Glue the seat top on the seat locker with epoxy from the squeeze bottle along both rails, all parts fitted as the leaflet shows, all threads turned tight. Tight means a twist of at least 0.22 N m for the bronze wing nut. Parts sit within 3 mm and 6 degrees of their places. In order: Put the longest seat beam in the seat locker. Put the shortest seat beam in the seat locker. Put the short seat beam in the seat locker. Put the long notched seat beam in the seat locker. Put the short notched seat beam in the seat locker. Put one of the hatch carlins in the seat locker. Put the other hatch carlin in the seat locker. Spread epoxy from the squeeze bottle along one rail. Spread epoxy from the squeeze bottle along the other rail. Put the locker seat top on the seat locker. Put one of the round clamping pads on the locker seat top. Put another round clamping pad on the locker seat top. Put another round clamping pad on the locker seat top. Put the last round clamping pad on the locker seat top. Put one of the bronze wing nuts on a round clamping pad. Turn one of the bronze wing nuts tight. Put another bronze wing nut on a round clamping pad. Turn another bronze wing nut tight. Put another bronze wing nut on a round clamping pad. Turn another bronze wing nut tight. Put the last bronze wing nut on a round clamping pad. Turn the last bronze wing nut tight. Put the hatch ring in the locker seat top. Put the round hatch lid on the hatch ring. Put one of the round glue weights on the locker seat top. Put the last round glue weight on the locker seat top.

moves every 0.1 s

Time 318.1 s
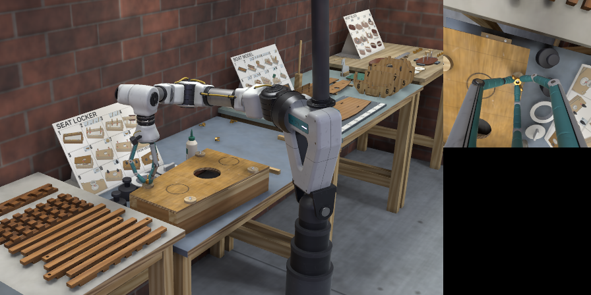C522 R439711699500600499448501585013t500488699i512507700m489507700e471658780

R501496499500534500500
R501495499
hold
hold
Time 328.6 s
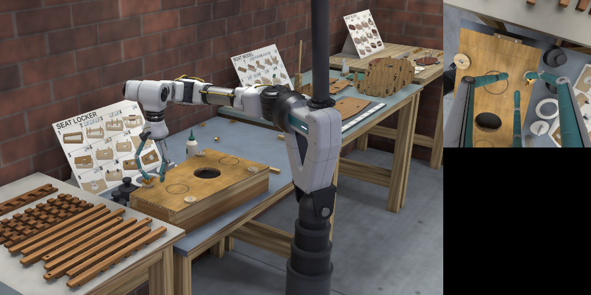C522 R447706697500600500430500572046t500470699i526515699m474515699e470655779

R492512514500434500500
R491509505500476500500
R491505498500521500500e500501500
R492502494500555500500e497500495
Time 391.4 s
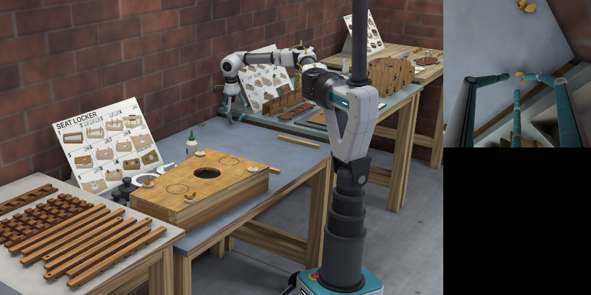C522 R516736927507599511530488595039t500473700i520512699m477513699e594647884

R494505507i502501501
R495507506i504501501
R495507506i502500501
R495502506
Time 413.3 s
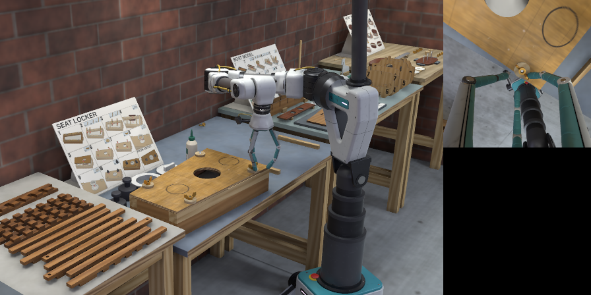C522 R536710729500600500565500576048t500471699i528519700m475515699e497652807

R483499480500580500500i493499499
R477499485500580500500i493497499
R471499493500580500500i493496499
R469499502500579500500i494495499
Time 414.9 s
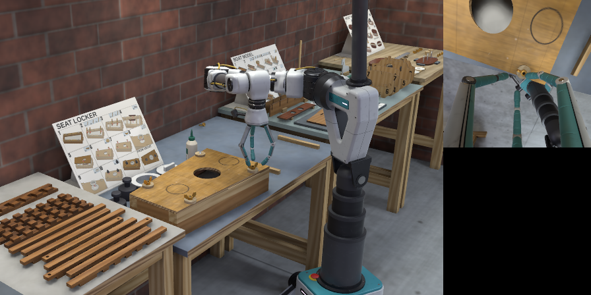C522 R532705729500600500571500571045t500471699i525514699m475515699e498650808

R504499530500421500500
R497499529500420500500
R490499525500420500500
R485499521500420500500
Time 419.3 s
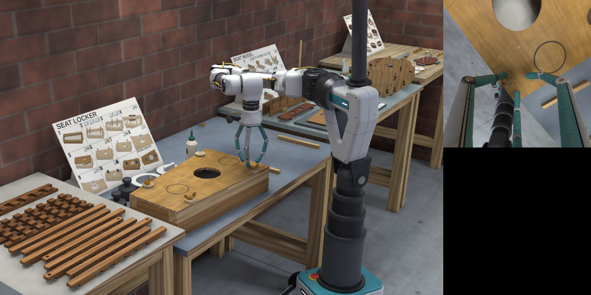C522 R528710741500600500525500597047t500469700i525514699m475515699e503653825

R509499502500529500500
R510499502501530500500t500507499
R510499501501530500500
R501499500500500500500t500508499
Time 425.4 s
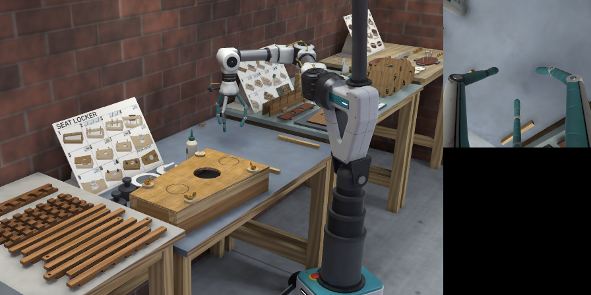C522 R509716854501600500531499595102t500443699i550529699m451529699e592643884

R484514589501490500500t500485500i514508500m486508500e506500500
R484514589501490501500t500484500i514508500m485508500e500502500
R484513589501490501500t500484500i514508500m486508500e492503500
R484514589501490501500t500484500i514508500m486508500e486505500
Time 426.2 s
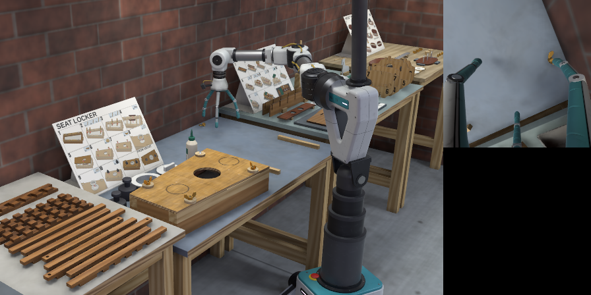C522 R499727905501600500512500599175t500404700i583548700m417548700e587646884

R495519529502496501500
hold
hold
hold
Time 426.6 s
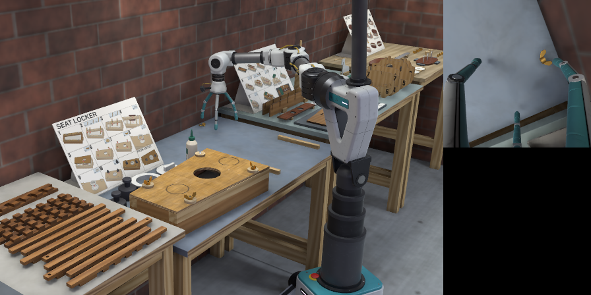C522 R498731911500600501510499600175t500404700i583548700m417548700e584647884

R501499499
hold
R501499498
R499500496
R498502494
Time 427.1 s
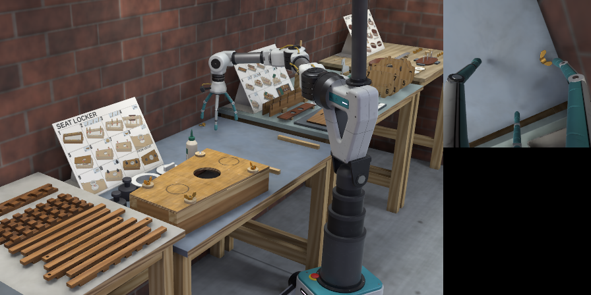C522 R497731910500600502510498600175t500404700i583548700m417548700e584647884

R497508493
R498513494
R500517495
R502518495
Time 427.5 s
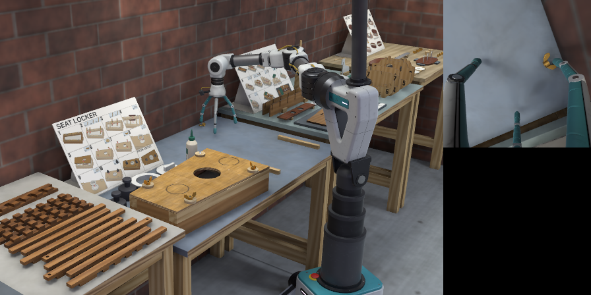C522 R497736909500600502510498600175t500404700i583548700m417548700e583647884

R507513493
R511507491
R514501489
R516499488
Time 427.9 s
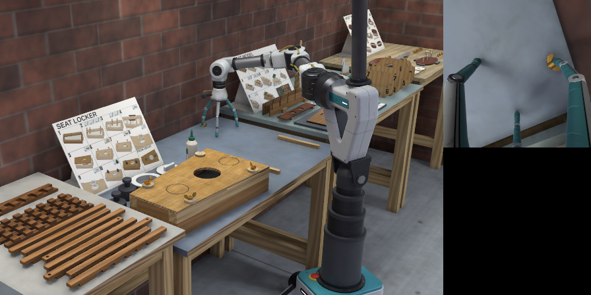C522 R499738907500600502510498600175t500404700i583548700m417548700e585647884

R516499488
R516499488
R517498488e513501500
R517498488e513501500
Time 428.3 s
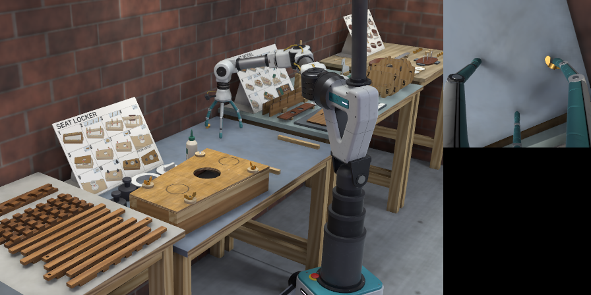C522 R504739903500600502510498600175t500404700i583548700m417548700e590646884

R516497488e512502500
R514494489e510501500
R510486492
R505478496
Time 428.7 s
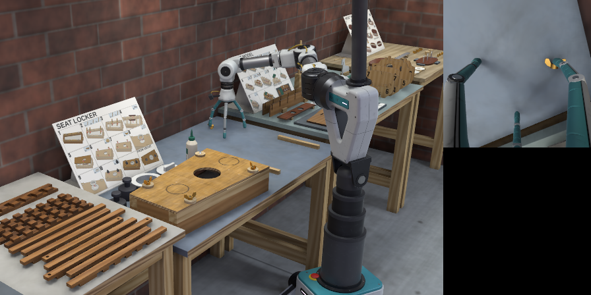C522 R508737900500600502510498600175t500404700i583548700m417548700e595646884

R502475498
R501476500
hold
R500490500
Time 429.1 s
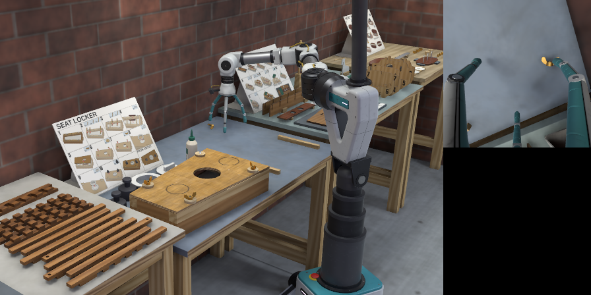C522 R508730900500600502510498600175t500404700i583548700m417548700e596644884

hold
hold
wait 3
R500498498
hold
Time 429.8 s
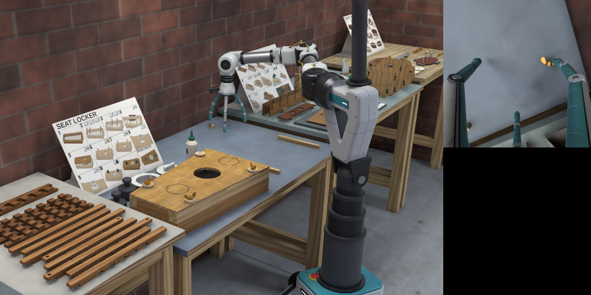C522 R508730900500600502510498600175t500404700i583548700m417548700e596644884

hold
hold
hold
R501492499
R499485500t500503500i498499500m502499500
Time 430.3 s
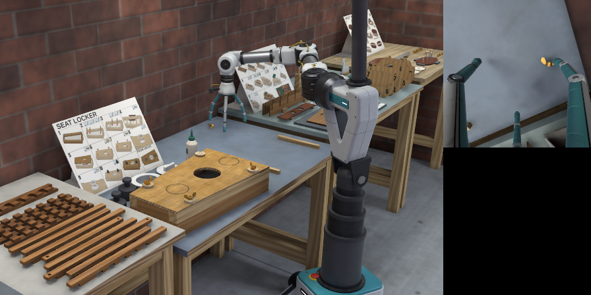C522 R508729900500600502510498600175t500404700i583548700m417548700e596644884

R491478505501501501500t500508500i493496500m507496500e488502501
R480476512501502502500t500511500i490494500m510494500
R463485522502503504500t500511500i491495500m509495500
R450498530503504505500t500511500i491495500m509495500
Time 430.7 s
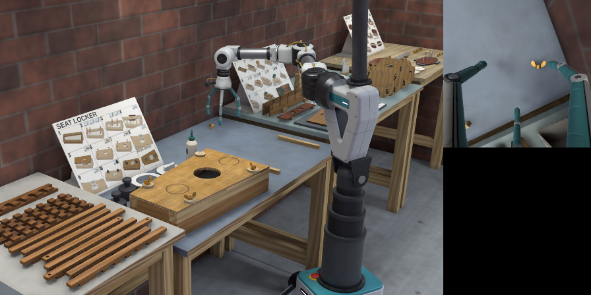C522 R501723904498600503512498599152t500418700i571541700m429541700e592644884

R446510532503505506500t500511500i491495500m509495500
R452517528503505506500t500511500i491495500m509495500
R467520519t500511500i491495500m509495500
R483519511t500511500i491495500m509495500
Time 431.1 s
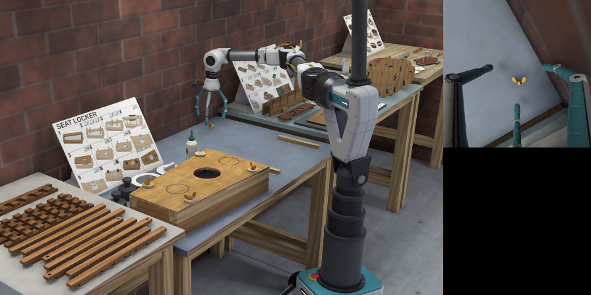C522 R486729913493600505517497599123t500433700i559534700m441534700e578646883

R493514504t500511500i491495500m509495500
R499507501t500511500i491495500m509495500
R500502500501500501500t500511500i491494500m509494500
Rt500511500i491494500m510494500e497505499
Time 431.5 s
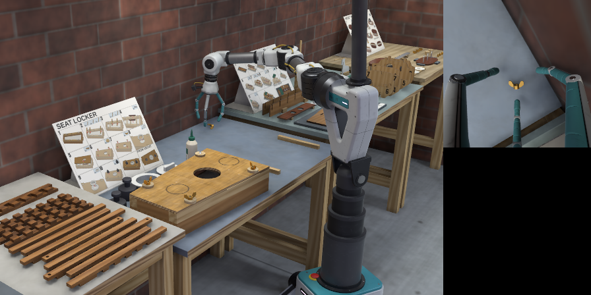C522 R485732914492600506517496598094t500448700i547527700m452527700e576647883

Rt500512500i490494500m510494500
Rt500512500i490495500m510494500
Rt500512500i490494500m510494500
Rt500512500i489494500m511494500
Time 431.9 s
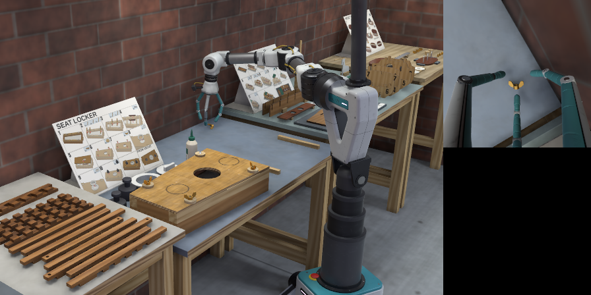C522 R485732914492599506517495598064t500464700i534519700m466520700e577647883

Rt500511500i489494500m511494500
R502498498t500506500i495497500m510495500
Rt500503499i495497499m505497499
Rt500504499i495497499m504498499
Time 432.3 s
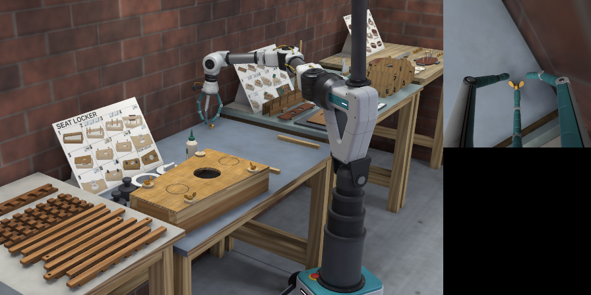C522 R485732914492599506517495598042t500473699i525514700m476514699e577647883

R502498499t500501500i497498500m501499500
hold
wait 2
R502503499500497500500
R502508498500494500500
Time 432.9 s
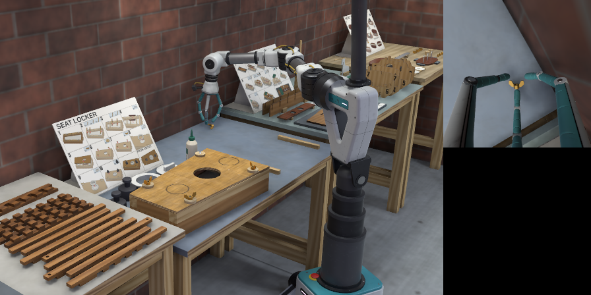C522 R485732914492599506516495599040t500474700i523513700m477513700e577647883

R502510498500494500500
R502509498
R504506500
R508503502
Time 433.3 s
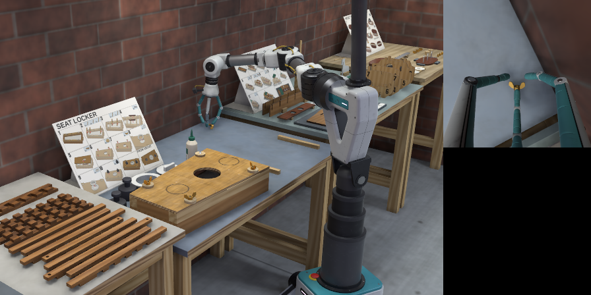C522 R485735914492599506511495599039t500474700i523513700m478513699e577648883

R510503503
R511505504
R510506504m498502501
R509507503m498502501
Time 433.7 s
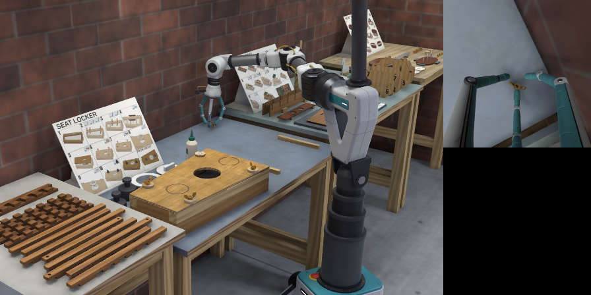C522 R488736915492600506511495599040t500474700i523513700m477513700e579647883

R509503503
R510499502m501500500
R509497502
hold
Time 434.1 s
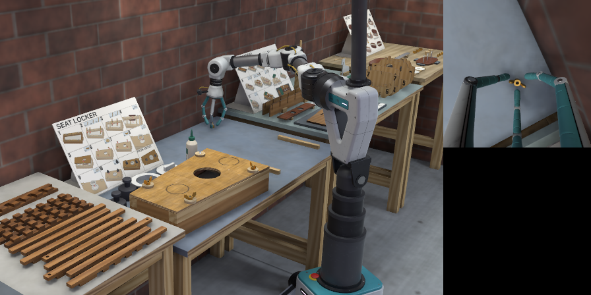C522 R491737916492599506511495599040t500474700i523513700m477513700e581647884

hold
hold
hold
R501500499499511499500
R501501500497523499500t500501500i499499500m501499500e488506499
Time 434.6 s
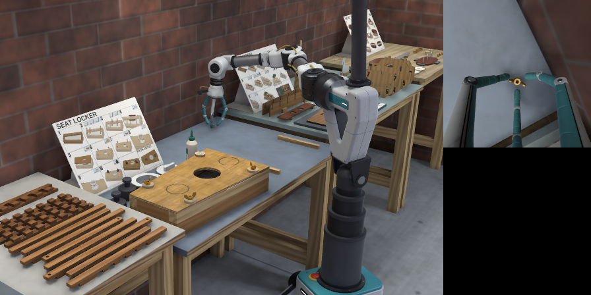C522 R491737916492600506516496599040t500474700i523513700m477513700e581647884

R501503500496531498500t500505499i494497498m506496498
R502505501496531498500t500502500i498499500m502499500
R502504500497523499500t500502500i498499500m502499500
Rt500503499i496498499m504498499
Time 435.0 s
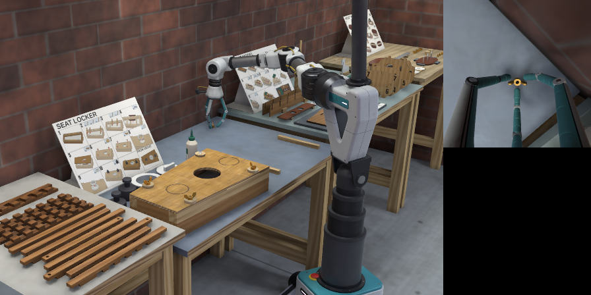C522 R491739916495600503544499590032t500477699i520511699m481511699e578648883

Rt500501500i499499500m501499500
Rt500503499i496498499m504498499
Rt500500501i500500501m500500501
Rt500503501i497498501m503499501
Rt500503501i497499501m502499501
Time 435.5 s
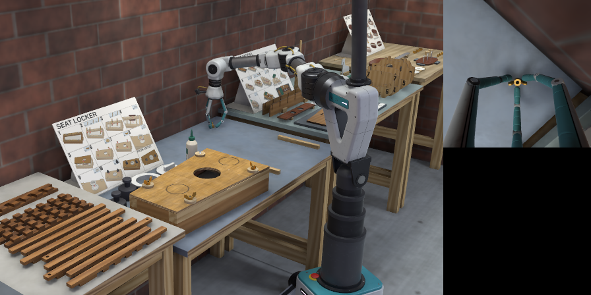C522 R491739916495600503547499588026t500480700i517509699m484509699e578648883

Rt500505500i496498500m504498500
Rt500506500i495497500m504497500
Rt500505500i496497500m504497500
Rt500505500i496497500m500500501
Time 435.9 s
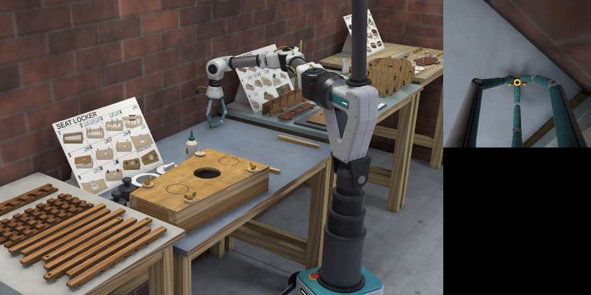C522 R491739917495600503547499588015t500487700i512507700m487507700e578648883

Rt500501500i494497500
Rt500504499i494497498m506497498
Rt500505498i494497497m507496497
hold
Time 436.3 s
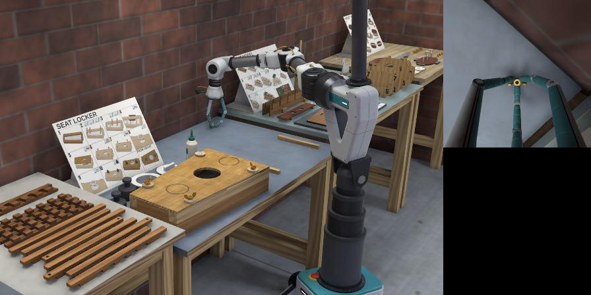C522 R491739917495600503547499588013t500488700i511506700m488507700e578648883

hold
hold
R501489499
R501479498500499500500
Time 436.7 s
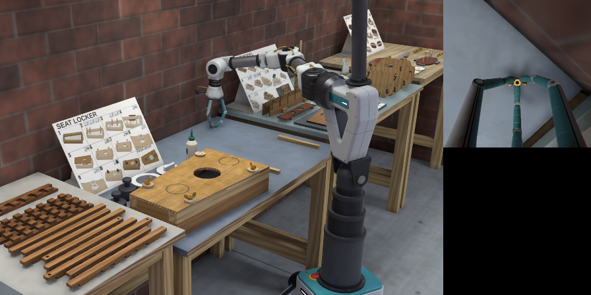C522 R491739917495600503547499589013t500488700i511506700m488507699e578648883

R500462490500494499500
R500449478500488499500e504493500
R498437462500479499500e506491500
R497431450500472499500e504492500
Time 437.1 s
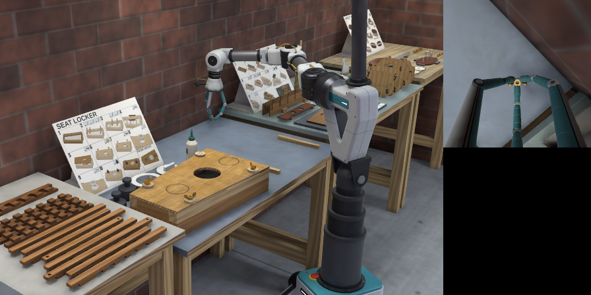C522 R491726912496600503538499593013t500488700i511506700m488507699e581645883

R496430441500467498500e501492499
R495432434500464498500e494494499
R495440427500462498500e489497499
R494449420500461498500
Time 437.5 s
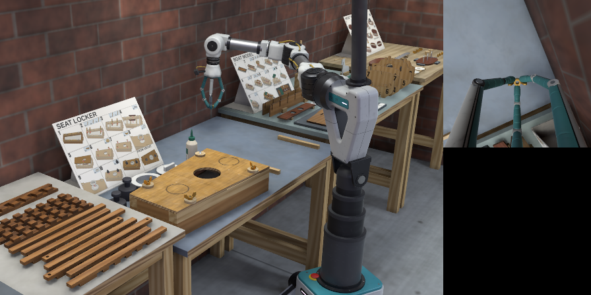C522 R489705893496600502502498600013t500488700i511506700m488507699e581643883

R494461414500461499500
R494473410499462498500
R494483407499462499500e471504495
R494490406499463499500e464508493
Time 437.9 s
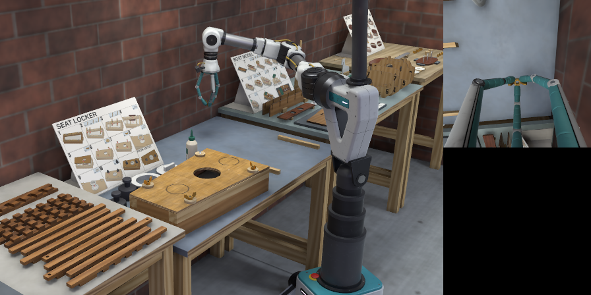C522 R487696866497600501462498592013t500488700i511506700m488507699e575642883

R493494405499463499500
R494496405499464499500
R494497405498464499500
R494498405498464500500
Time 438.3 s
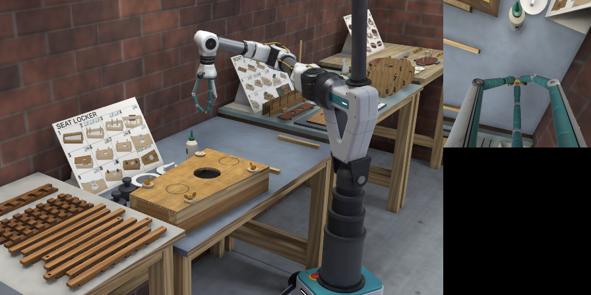C522 R485694837498600499430499571013t500488700i511506700m488507699e561645879

R494498405498464500500
R494497404498464501500
R494497404498464500500i493498498
R494497404498464501500
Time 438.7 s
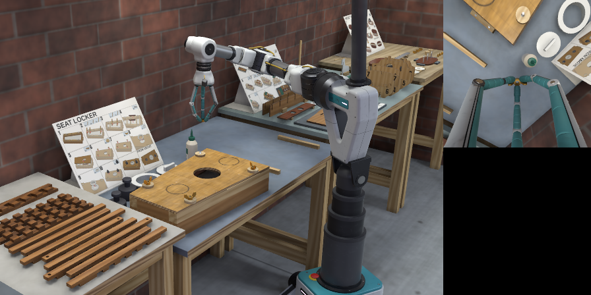C522 R482694808498600497408500539013t500488700i511506700m488507699e542648871

R494498405499464501500e436509453
R494500409499465501500
R496510426499472501500
R497521447499480501500
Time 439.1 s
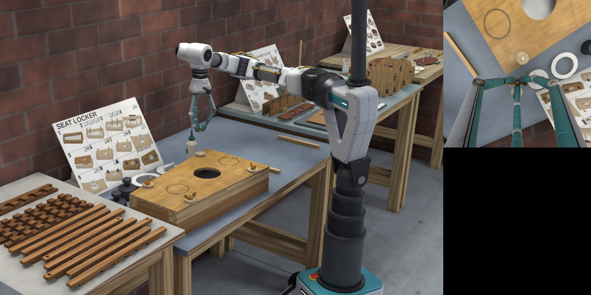C522 R480695780499600496400500504013t500488699i511507700m488507699e523651855

R500528470499489501500
R501527486
R501519495499498500500
R502510498499499500500
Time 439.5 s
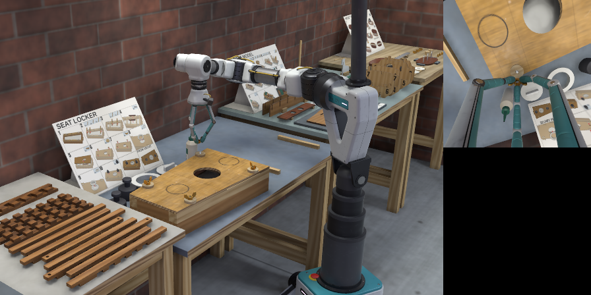C522 R480703772499600495400499494013t500488699i511507700m488507699e520654852

R501503499
hold
hold
R503503497t500503499i494496498m506497499
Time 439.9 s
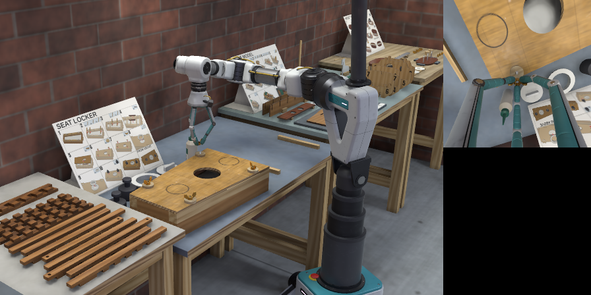C522 R480704772499600494400499493013t500488699i511507700m488507699e520654852

R505508494
R507512492
R507512491
R505509493
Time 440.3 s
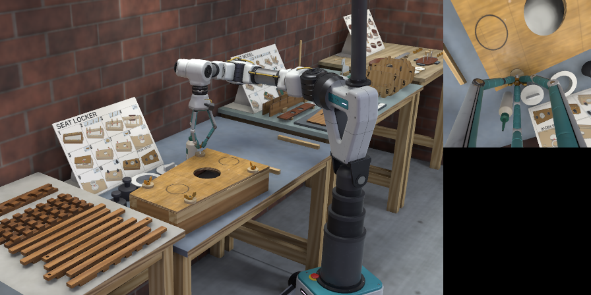C522 R481707770500600494400499493013t500488700i511506700m488507700e520655852

Ri494497498m507497498
hold
R502499499
hold
hold
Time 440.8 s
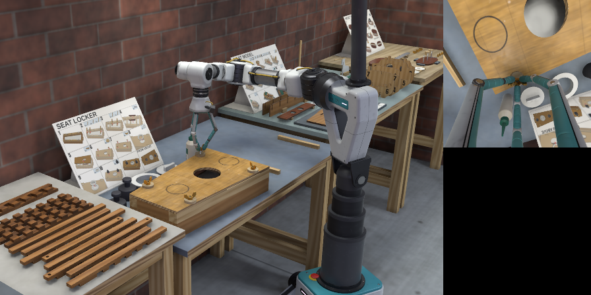C522 R481709770499600494400499494013t500488700i511506700m488507700e520656851

R501500500
R501502500
R501503500
R501504500500501500500
R502503499500507500500
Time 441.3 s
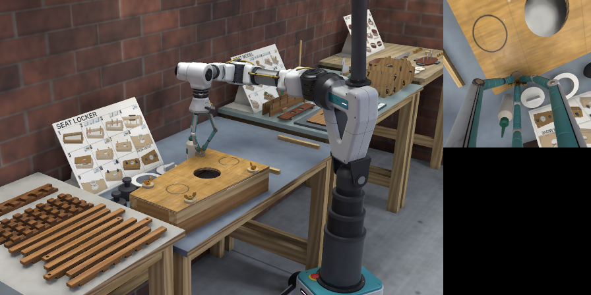C522 R481710770499600494400499494013t500488700i511506700m488507700e520656852

R502502499500518500500
R502501499500537500500
R502500499500555500500
R502500499500569500500i492499497m506495497
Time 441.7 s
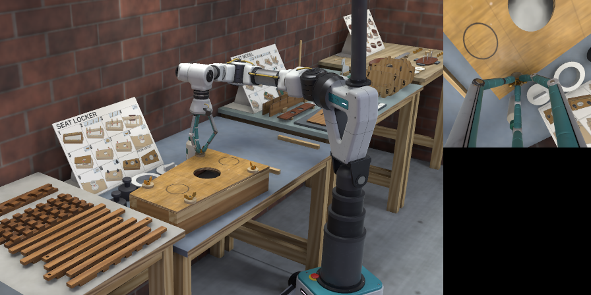C522 R481711770498600495403499523013t500488699i513504700m490508700e520656852

R502500499500576500500e500498500
R502499499500578500500i491501498m504494498
R502499499500575500500
R501497499500556500500
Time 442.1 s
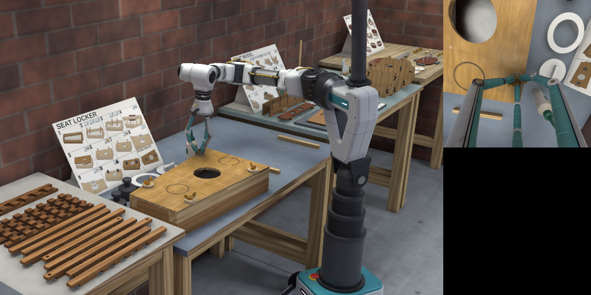C522 R481711769495600498449499586013t500488700i513505700m489507699e519656851

R501495499500534500500
hold
hold
R502496500
